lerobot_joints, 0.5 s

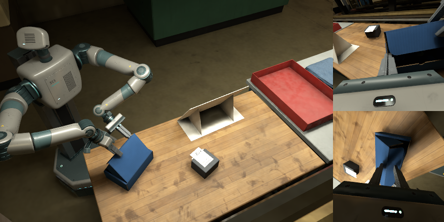R joints 111 39 -114 110 -88 54 -23, 639 -130 184, 27 28 -92, -96 -2 -29, 38. L joints 88 13 -117 126 17 -103 120, 613 20 112, 89 1 -46, 0 -100 -2, 2. Torso joints 675. Base. Camera 1310 -591 1348, -39 54 -74, 83 56 -3
{"right_j1.pos": 110.9, "right_j2.pos": 39.4, "right_j3.pos": -113.6, "right_j4.pos": 110.3, "right_j5.pos": -87.8, "right_j6.pos": 53.9, "right_j7.pos": -23.2, "right_grip.pos": 30, "left_j1.pos": 88.1, "left_j2.pos": 13.3, "left_j3.pos": -116.8, "left_j4.pos": 126.2, "left_j5.pos": 17.5, "left_j6.pos": -103.1, "left_j7.pos": 120.1, "left_grip.pos": 1, "t1.pos": 674.6, "forward.pos": 0.0, "left.pos": 0.0, "turn_left.pos": 0.0}

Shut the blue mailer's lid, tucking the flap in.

{"right_j1.pos": 109.3, "right_j2.pos": 42.1, "right_j3.pos": -115.2, "right_j4.pos": 117.0, "right_j5.pos": -109.7, "right_j6.pos": 49.1, "right_j7.pos": -11.2, "right_grip.pos": 14, "left_j1.pos": 88.2, "left_j2.pos": 13.5, "left_j3.pos": -116.7, "left_j4.pos": 126.4, "left_j5.pos": 17.7, "left_j6.pos": -102.6, "left_j7.pos": 120.0, "left_grip.pos": 0, "t1.pos": 674.5, "forward.pos": 0.1, "left.pos": 0.0, "turn_left.pos": 0.0}
